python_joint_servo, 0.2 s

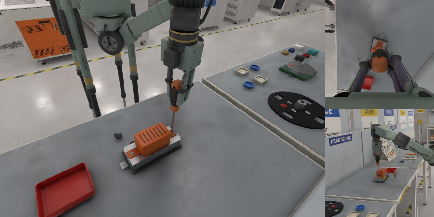R joints -51 119 78 91 61 100 -153, 717 -14 214, 0 0 -100, 96 28 0, 31. Torso joints 605. Base. Camera 1000 -266 499, -60 44 -67, 56 83 4
arm.servo_j([-0.882, 2.073, 1.366, 1.592, 1.057, 1.742, -2.664])
arm.gripper.move(0.031)
torso.move(0.605)
base.move(0.000, 0.000, 0.000)

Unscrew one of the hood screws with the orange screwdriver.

arm.servo_j([-0.864, 2.024, 1.321, 1.581, 1.105, 1.794, -2.282])
arm.gripper.move(0.000)
